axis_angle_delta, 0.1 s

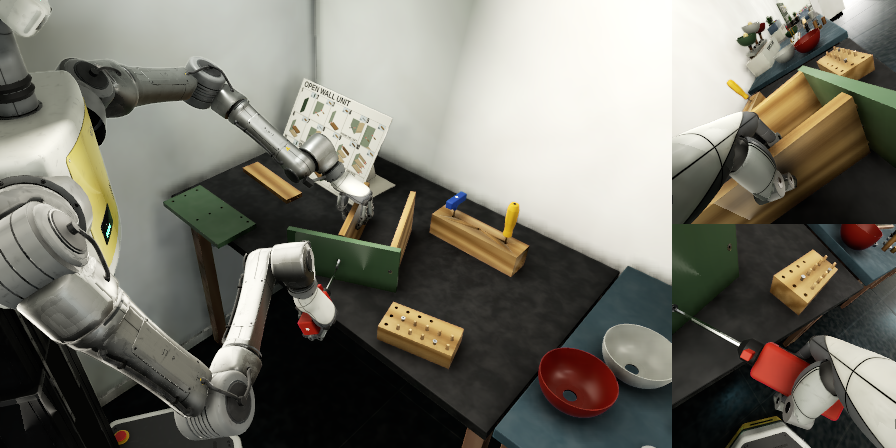R 477 33 775, -29 33 -90, 74 -53 -43, 0, tips 17 40 129, 24 57 131, 6 49 130, -11 57 130. L 677 302 843, 5 -1 -100, -82 57 -5, 10, tips 15 -31 134, 25 -57 135, 6 -57 135, -11 -57 132. Base. Camera 313 -802 1736, 21 76 -61, 96 -26 0

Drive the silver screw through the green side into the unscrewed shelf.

right position: 0.3 0.5 0.2; rotation: -0.73 0.46 0.51 0.8; thumb: 0.2 2.3 -0.8; index: -0.2 -1.2 -0.5; middle: -0.1 -0.1 0.0; ring: -0.1 -0.1 0.0
left position: -0.6 -0.5 -1.1; rotation: -0.39 0.91 -0.13 0.7; gripper: 0.0; thumb: 0.4 -3.7 -1.6; index: -0.5 2.1 -1.0; middle: -0.1 1.1 -0.6; ring: 0.0 0.5 -0.2
base: 0.0 0.0 0.0
